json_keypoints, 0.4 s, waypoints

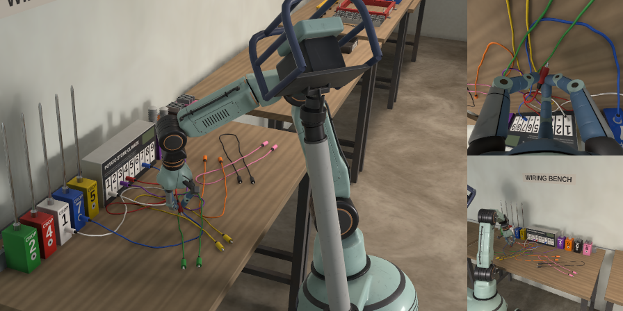R 393 100 79, 7 -23 -97, 83 55 -8, 5, tips 0 -18 145, 6 4 145, -3 5 141. Base. Camera -301 1491 1005, 32 -84 -45, -93 -37 3
{"arm": {"points": [385.4, 128.5, 195.2, 382.9, 93.7, 79.8, 403.6, 107.2, 77.9], "thumb": [0.0, -18.3, 145.0], "index": [6.2, 3.5, 145.1], "middle": [-3.2, 4.7, 141.1]}, "base": [0.0, 0.0, 0.000]}

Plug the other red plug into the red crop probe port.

{"arm": {"points": [421.4, 202.9, 194.1, 423.0, 188.2, 72.4, 470.9, 179.8, 84.3], "thumb": [0.0, 11.3, 126.2], "index": [-27.8, -16.6, 110.2], "middle": [22.5, -12.5, 115.1]}, "base": [0.2, 0.0, 0.000]}
